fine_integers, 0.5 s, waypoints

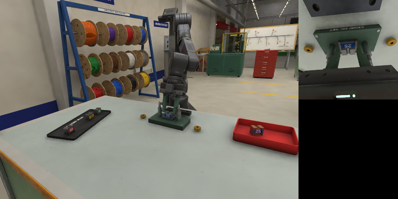R 553 -167 979, 29 -23 -93, 62 79 -1, 44. Base. Camera 1241 -298 1257, -95 6 -30, 8 100 -5
55260,-16676,97906,9071,26230,-1828,4365,0,0,0

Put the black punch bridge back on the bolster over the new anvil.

53691,-15536,103528,7265,26906,-1994,4365,14,16,0
